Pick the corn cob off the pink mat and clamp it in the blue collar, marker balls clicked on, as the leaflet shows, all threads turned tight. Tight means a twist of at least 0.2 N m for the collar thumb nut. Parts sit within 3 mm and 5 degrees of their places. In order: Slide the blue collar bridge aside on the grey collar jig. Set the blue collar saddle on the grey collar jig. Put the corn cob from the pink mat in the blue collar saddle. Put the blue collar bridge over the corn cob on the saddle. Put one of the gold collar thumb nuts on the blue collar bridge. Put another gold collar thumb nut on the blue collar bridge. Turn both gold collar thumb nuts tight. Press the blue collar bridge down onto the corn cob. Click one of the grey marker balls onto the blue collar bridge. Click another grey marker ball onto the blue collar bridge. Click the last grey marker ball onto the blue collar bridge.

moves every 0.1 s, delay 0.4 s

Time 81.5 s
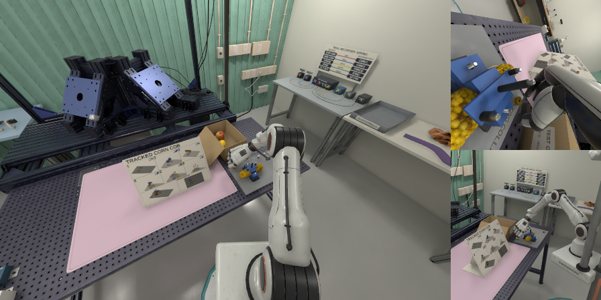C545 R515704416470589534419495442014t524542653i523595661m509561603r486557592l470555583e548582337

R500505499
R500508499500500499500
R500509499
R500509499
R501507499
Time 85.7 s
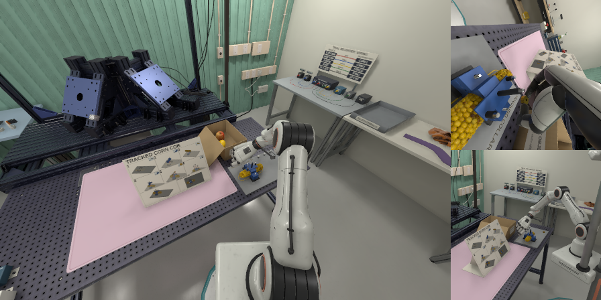C545 R522696415473589538416497446009t524543654i526585657m509563593r485559583l469558575e551574333

R513502498
R507502498499501500500m500500499
R502502499
R500502499m500500501
R500500499
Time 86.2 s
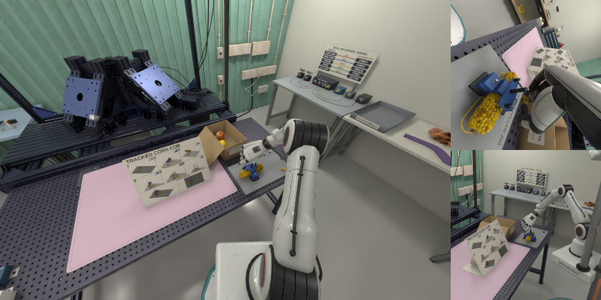C545 R535693414476589539411496454009t524543654i525585657m509563594r486559584l469558576e557571329

Rr500500501
hold
hold
R500500499
R500501500500499501500
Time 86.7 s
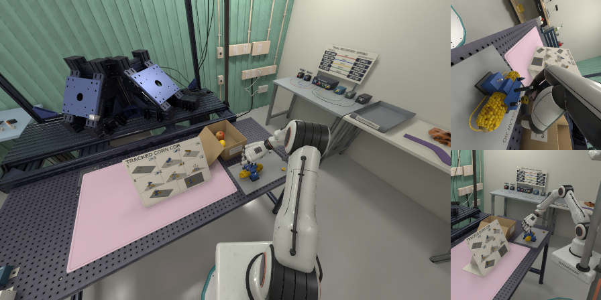C545 R537694413476589538411496455009t524543654i525585657m509563595r486559584l469558576e558572330

R501503500
R501504499
R500504499
R500504499
R500505499
R500505499
R500505499
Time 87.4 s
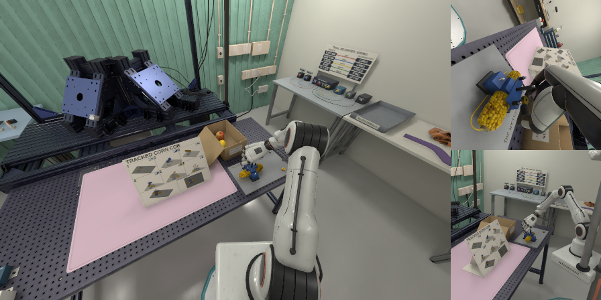C545 R537696413475589538412495454009t524543654i525585657m509563595r486559584l469558576e558574331

R500504499
R500499499
Ri501496498m500500499r500500499
Rm500500498r500500498l500500499
hold
